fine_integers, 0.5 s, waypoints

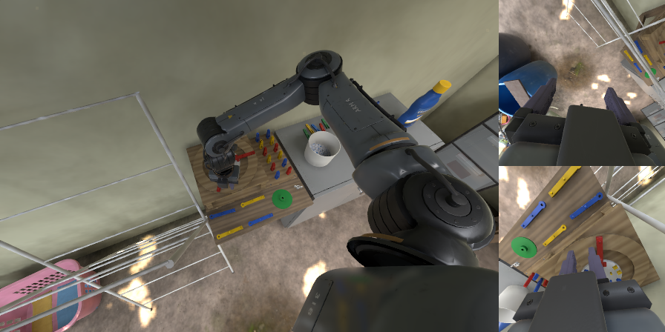R 428 -237 159, 1 0 -100, 88 48 0, 26. L 320 250 554, 0 0 -100, 0 -100 0, 94. Base. Head -55 62. Camera 198 -53 834, 27 -39 -88, -82 -58 0
42849,-23731,15887,15994,26956,8,2587,32026,24981,55430,31409,-6,12,9400,0,0,0,-9555,10773

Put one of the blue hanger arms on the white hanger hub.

30078,-23679,11400,11067,29403,-70,2587,31983,24988,55433,31418,-7,4,9400,-9,26,-4,-9549,10772
